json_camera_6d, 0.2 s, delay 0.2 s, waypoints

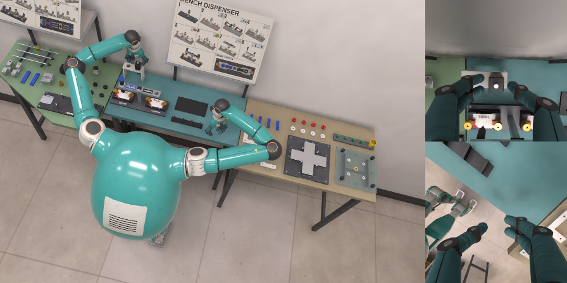R 13 -48 1821, -13 48 87, 88 -35 32, 29, tips 0 -23 146, 12 22 147, -12 22 147. L -403 -431 1916, -8 27 96, 97 26 1, 40, tips 0 29 146, 12 -28 147, -12 -28 147. Base. Camera 2462, 13 -47 -87
{"right": {"position": [0.013, -0.048, 1.821], "rotation": [-0.458, -0.804, 0.379, 0.880, -0.349, 0.323], "gripper": 0.029, "thumb": [0.000, -0.023, 0.146], "index": [0.012, 0.022, 0.147], "middle": [-0.012, 0.022, 0.147]}, "left": {"position": [-0.403, -0.431, 1.916], "rotation": [0.248, -0.925, 0.287, 0.965, 0.262, 0.009], "gripper": 0.040, "thumb": [0.000, 0.029, 0.146], "index": [0.012, -0.028, 0.147], "middle": [-0.012, -0.028, 0.147]}, "base": [0.000, 0.000, 0.000]}

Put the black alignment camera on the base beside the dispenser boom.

{"right": {"position": [0.012, -0.048, 1.821], "rotation": [-0.452, -0.806, 0.381, 0.883, -0.343, 0.321], "gripper": 0.028, "thumb": [0.000, -0.023, 0.146], "index": [0.012, 0.023, 0.146], "middle": [-0.012, 0.023, 0.146]}, "left": {"position": [-0.405, -0.422, 1.931], "rotation": [0.242, -0.926, 0.290, 0.967, 0.255, 0.007], "gripper": 0.028, "thumb": [0.000, 0.022, 0.146], "index": [0.012, -0.023, 0.147], "middle": [-0.012, -0.024, 0.147]}, "base": [0.000, 0.000, 0.000]}
